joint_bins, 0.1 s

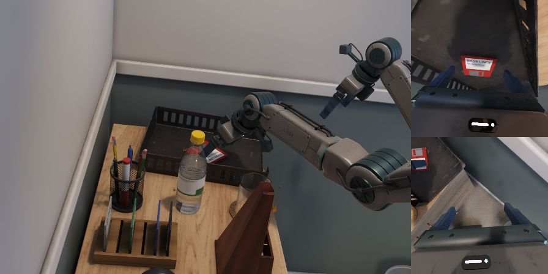R joints 23 0 105 0 -107 0, 626 -242 184, 36 0 -93, 0 -100 0, 110. L joints 43 -18 43 -20 -58 -165, 808 26 54, 50 -1 -87, 0 100 -1, 110. Torso joints 842. Camera 169 901 767, 52 -66 -54, -72 -68 14

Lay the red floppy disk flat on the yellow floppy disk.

128 128 128 128 128 128 255 129 127 137 129 118 128 254 128
